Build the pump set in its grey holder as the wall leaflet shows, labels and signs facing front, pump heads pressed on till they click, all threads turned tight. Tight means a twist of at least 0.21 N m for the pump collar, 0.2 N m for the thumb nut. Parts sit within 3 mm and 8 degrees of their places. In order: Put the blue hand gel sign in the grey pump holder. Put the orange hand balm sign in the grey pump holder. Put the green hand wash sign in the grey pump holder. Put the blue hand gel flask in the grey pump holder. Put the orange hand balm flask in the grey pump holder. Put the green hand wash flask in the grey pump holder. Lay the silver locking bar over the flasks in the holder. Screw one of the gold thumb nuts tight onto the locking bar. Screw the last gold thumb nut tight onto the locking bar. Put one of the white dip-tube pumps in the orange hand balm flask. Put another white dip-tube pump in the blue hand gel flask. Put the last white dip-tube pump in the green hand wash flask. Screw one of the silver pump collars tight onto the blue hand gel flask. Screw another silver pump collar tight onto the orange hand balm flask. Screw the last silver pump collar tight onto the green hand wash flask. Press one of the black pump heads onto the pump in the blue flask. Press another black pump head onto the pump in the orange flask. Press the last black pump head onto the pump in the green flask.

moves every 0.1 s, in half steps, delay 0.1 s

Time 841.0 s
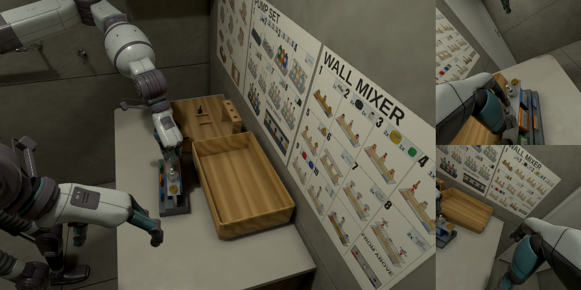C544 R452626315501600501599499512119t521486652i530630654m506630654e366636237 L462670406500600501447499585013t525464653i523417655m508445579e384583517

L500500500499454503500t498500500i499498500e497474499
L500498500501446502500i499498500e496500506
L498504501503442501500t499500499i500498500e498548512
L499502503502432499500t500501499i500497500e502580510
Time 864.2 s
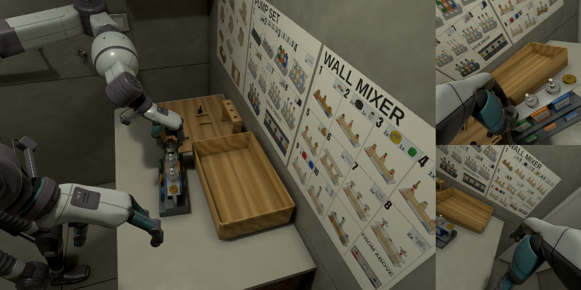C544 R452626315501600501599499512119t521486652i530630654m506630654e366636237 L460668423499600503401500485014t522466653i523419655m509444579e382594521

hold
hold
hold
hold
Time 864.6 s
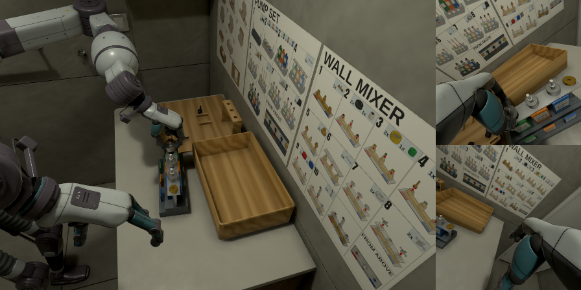C544 R452626315501600501599499512119t521486652i530630654m506630654e366636237 L460668423500600500401500484014t522466653i523419655m509444579e381595522

L500504500500538500500e479494522
L500502500500576500500
L501502502497588499500e454486542
L501500502496582500500e466474529
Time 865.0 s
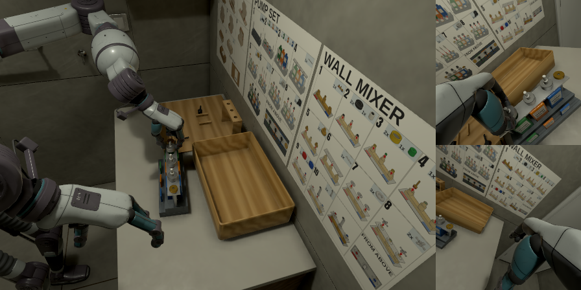C544 R452626314501600501599499512119t521486652i530630654m506630654e366636237 L460669422500600501402500517014t522466653i523419655m509444579e375593528

L502500499496576500500
L501500497497570499500
L502498499497564499500e495496504
L502498499497540499500t501493499i501506499
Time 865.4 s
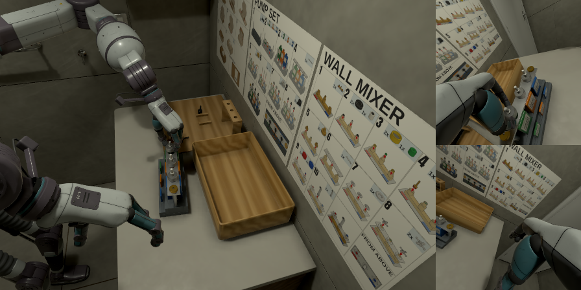C544 R452626315501600501599499512119t521486652i530630654m506630654e366636237 L460669422500600501423500564014t522466653i523419655m509444579e373590530

L500500500498496501500t500499500i500501500e499510503
L497500499499458503500t500501500i500499500e496536506
L498502501501442502500e498556505
L499502503501430502500t501501500i500499500e503578497
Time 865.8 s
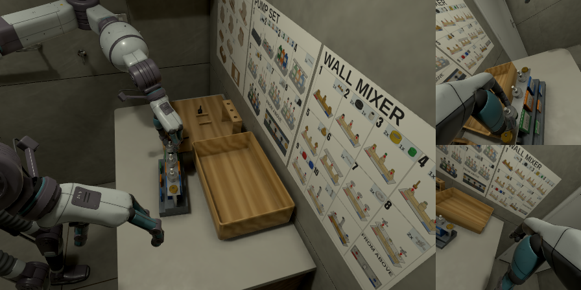C544 R452626315501600501599499512119t521486652i530630654m506630654e366637237 L460669422500600500422500563016t521467654i523418655m509444579e372593530

L501504502502416499500t501501500e514600481
L501502502502404499500t500504500i499496500e531588464
L500504500504396500500i499497499
L499502498504392500500t499496500i500504500m500502514
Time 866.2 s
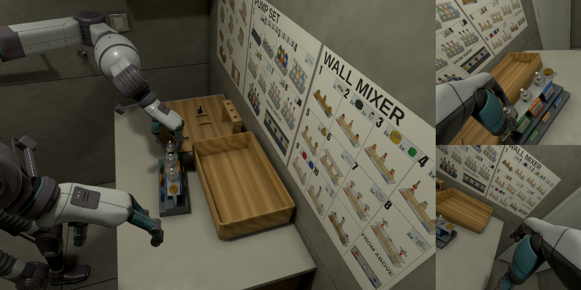C544 R452626315501600501599499512119t521486652i530630654m506630654e366637237 L460669423499600498400499502020t522470654i523415655m509444579e378612525

L500498496506388500500t500493500e578520410
L499500498507388501500
L501500497507400501500t500498499e566524407
L499502496505414502500t501494498i501507498m500499500e556492419
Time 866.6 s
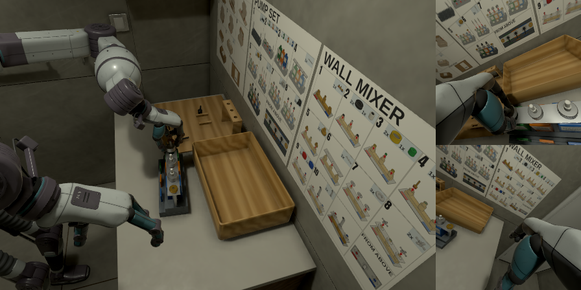C544 R452626315501600501599499512119t521486652i530630654m506630654e366637237 L460669422500600498428498431015t521467654i523417656m509446592e391618508

L499500498504438500500t502490497i502511497m500500496e547436445
L500498500504504500500t502487497i502513496e511420500
L501498502503572501500m500500496e470438555
L499498503500608500500m500500496
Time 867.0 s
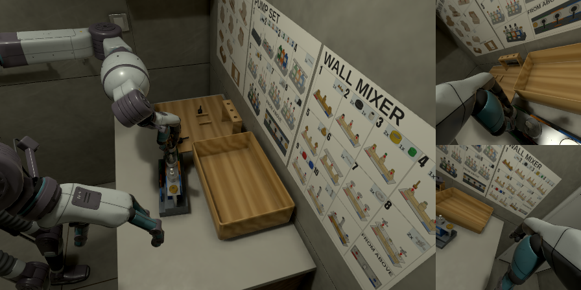C544 R452626314501600501599499512119t521486652i530630654m506630654e366636237 L460669422500600500442500418013t521466653i523419655m509446589e393606507

L499498503497616499500i502512497m500500496e429476596
L501498502497616499500m500500496
L502496499495612498500e423486583
L502496499495600498500m500500496e436484565
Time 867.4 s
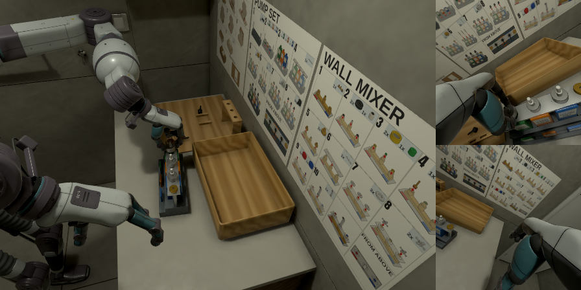C544 R452626315501600501599499512119t521486652i530630654m506630654e366637237 L460669422499600502403500475013t522465653i523418655m509446585e383602520

L500496500493588499500e450474548
L500496500494580500500m500500496
L502496499496574500500e475486523
L502494499495568498500m500499498
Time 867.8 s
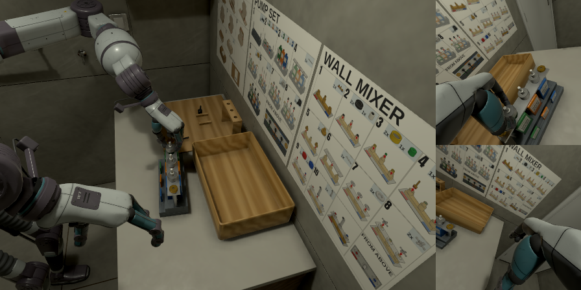C544 R452626315501600501599499512119t521486652i530630654m506630654e366637237 L460669422499600502408499539013t521465653i523418655m509446581e374598530

L502494499496566500500t502489498
L502494499496532500500t501495499i501506499e495514504
L499496498498482501500t499500500i499500500m500501501e493534505
L497498499499446503500t499500500i500499500e493558503
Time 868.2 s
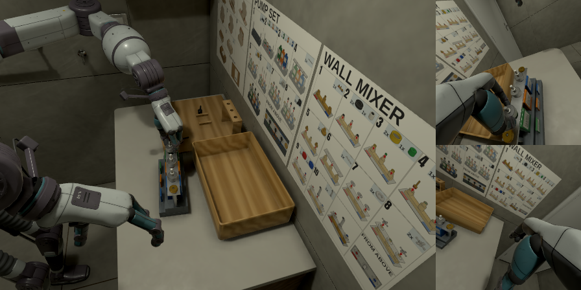C544 R452626315501600501599499512119t521486652i530630654m506630654e366637237 L460669422500600501429500571014t522466653i523418655m509445579e371601531

L497498499500430500500t500501500i500499500e500576494
L498500501502418499500i500499500e510590481
L500504500502408499500t501501500
L500504500503396501500t501503499i500497499
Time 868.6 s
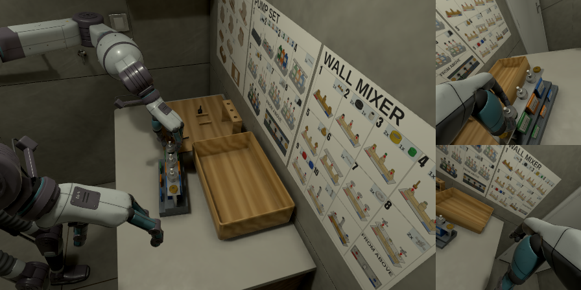C544 R452626315501600501599499512119t521486652i530630654m506630654e366637237 L460669422499600499404500527016t521467653i523415655m509446580e373616528

L501502497504388500500t500498500i500501500m500500510
L499502496506384500500t500495500i500501500m499500513
L501500497506384500500t500496500i499500500e578528400
L501500497507398501500t500499500i500499500
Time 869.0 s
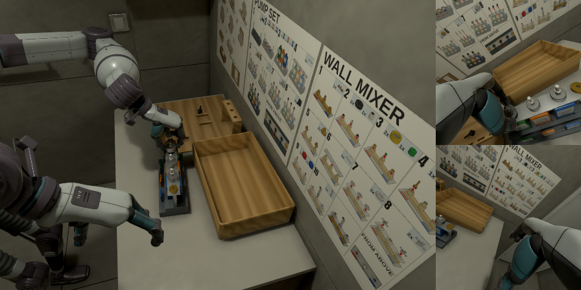C544 R452626315501600501599499512119t521486652i530630654m506630654e366637237 L460669422500600498408499460016t521467653i523415655m509447588e383621518

L501500497505418502500t501497499i500506499e558484425
L501502497505430502500t502491498i501511498m500500497e555422443
Lt502488497i502514497m501500496e539390469
L500496500504524500500i502511497e500412517
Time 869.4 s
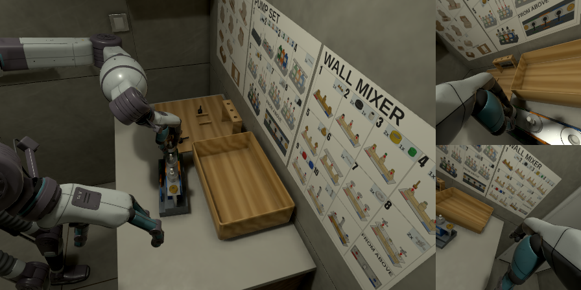C544 R452626315501600501599499512119t521486652i530630654m506630654e366636237 L460669422500600498452499412013t520465653i523417655m508446591e396612502

L499496503502584499500i502511497m500500496e462444567
L500496504499610498500t502490498i501510498m500500496
L500496504497614499500t501489498i501511498m500500496e425476597
L501496502496614500500m500500496
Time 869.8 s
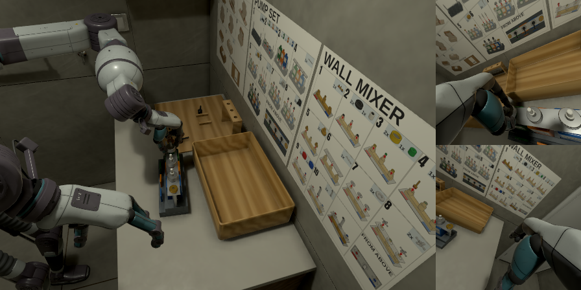C544 R452626315501600501599499512119t521486652i530630654m506630654e366637237 L460669422499600501413500451013t522465653i523417655m509446586e386603516

L502496499495610498500m500500496e424484580
L502496499495596498500t500489497m500500496e439480563
L503494501495586498500e453474545
L503496501493580499500i502512497m500499498
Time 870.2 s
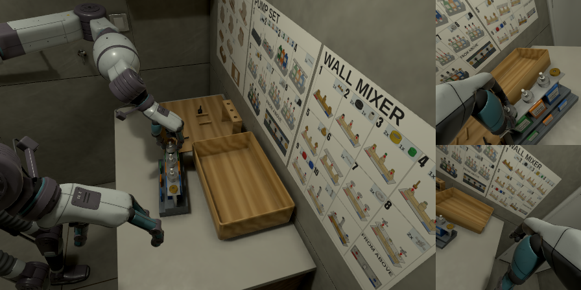C544 R452626315501600501599499512119t521486652i530630654m506630654e366636237 L460669422500600502402499522013t522465653i523417655m509446581e375599528

L503494501494572500500e476486520
L502494499496568500500
L502494499496562500500t500491498i502510498m500499499
L501494497496524500500t500496499i501504499e495518504
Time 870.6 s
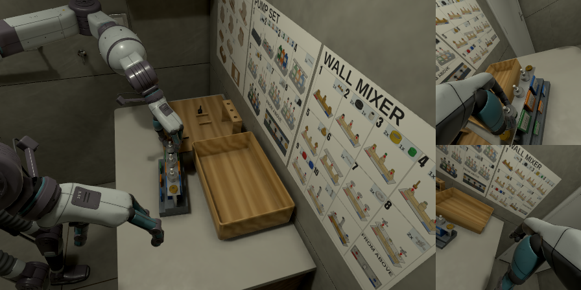C544 R452626315501600501599499512119t521486652i530630654m506630654e366636237 L460670422500600502422499563013t522465653i523417655m509445579e372597531

L499496498498474501500t500500499i500499500m500501500e493540505
L497496499501442502500t500500499m500501501e496562501
L497498499500426500500t501500500i499499500e501580493
L498502501502414499500t501501501i500499500e513588478
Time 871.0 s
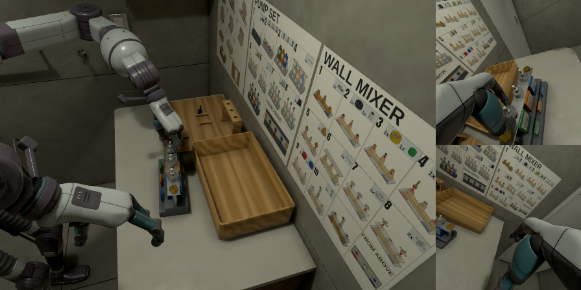C544 R452626315501600501599499512119t521486652i530630654m506630654e366636237 L460669422499600500418499558016t521466653i523416655m509445579e371605531

L501502502502404499500t501502501i500498500
L502502499504396500500t500504500i499496500
L501502497504388500500t500498500i500504500m500501513
L500500496504384500500t500494500i501507500
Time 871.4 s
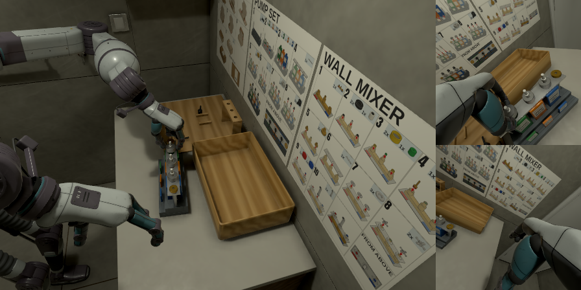C544 R452626315501600501599499512119t521486652i530630654m506630654e366636237 L460669423499600499400499496019t522468654i523413655m509445580e376618525

L499500498506386500500t500494500e576526400
L499500498507402501500t500499499i500503499
L500500496507420501500t502495498i501507498m500499500e559472427
L500502496505430502500t502490497i501511497m500500496e557412443
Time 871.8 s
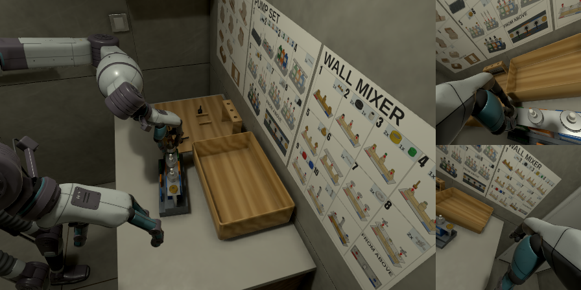C544 R452626315501600501599499512119t521486652i530630654m506630654e366637237 L460669422500600498436498423015t520467653i523417655m509446592e392622505

L500496500504446500500t503487497i502513497e544400459
L500496500503470501500m500500496
Lm500500496
Lm500500496
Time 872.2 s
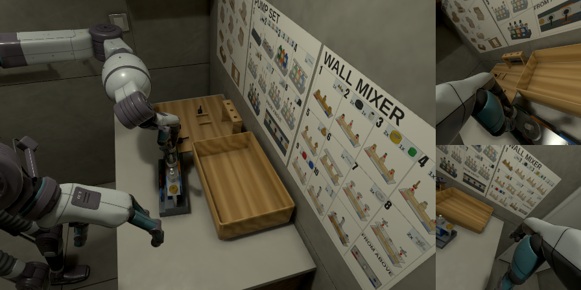C544 R452626314501600501599499512119t521486652i530630654m506630654e366637237 L460669422500600499462500408013t520466653i523419655m509446588e398610500

Lm500500496
L502498499500524500500e491482516
L502498499500568500500t504488497i501511497m500500496
L502496499499602498500e449462581
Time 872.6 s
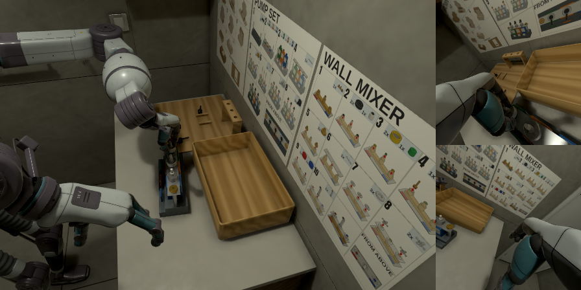C544 R452626315501600501599499512119t521486652i530630654m506630654e366636237 L460669422500600500451500413014t520466653i523419655m509446584e395607504

L500496500497614499500
L502494499495614498500m500499498e426476595
L501496497495612498500
L500494496495606498500e429488576
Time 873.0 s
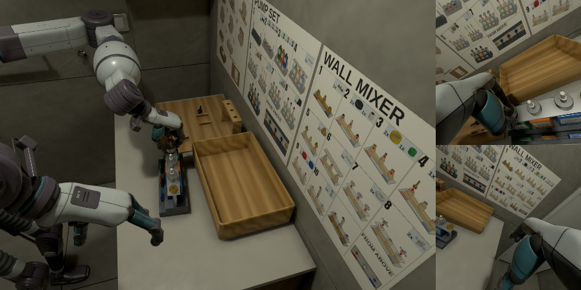C544 R452626315501600501599499512119t521486652i530630654m506630654e366636237 L460669422499600502407500464014t522466653i523418655m509446580e386603517

L500494496493594499500e443478557
L500494496493584499500e458472541
L500492496494576500500
L500492496496570500500
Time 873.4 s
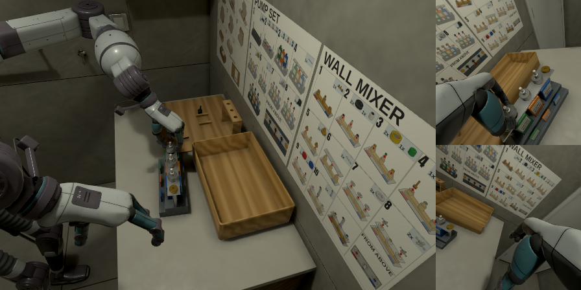C544 R452626315501600501599499512119t521486652i530630654m506630654e366637237 L460670422500600502408499538014t522466653i523418655m509445579e373598530

L500492496496566500500
L500492496496558500500t501491499i501509498m500499499
L499492496496514501500t500497499i500503499m500500499e496518501
L497494497499464503500t500499500i500499500m500501500e494542502
